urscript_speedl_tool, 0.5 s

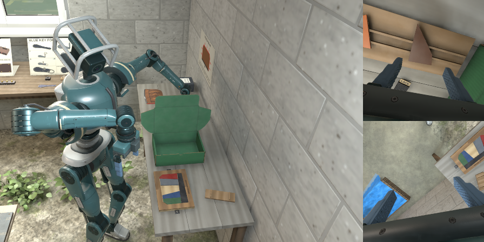R -151 816 836, 0 100 0, 37 0 93, 110. L 87 1205 1684, 0 100 -1, 24 -1 -97, 78. Base. Camera 2064, 3 59 81, 100 -6 0

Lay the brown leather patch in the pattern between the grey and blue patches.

speedl(in_tool([0.000, 0.000, 0.000, 0.00, 0.00, 0.00]), a=5) # right
rq_move(0) # right
speedl(in_tool([-0.008, -0.005, 0.051, 0.01, -0.01, -0.10]), a=5) # left
rq_move(74) # left
set_base([0.000, 0.000, 0.000])
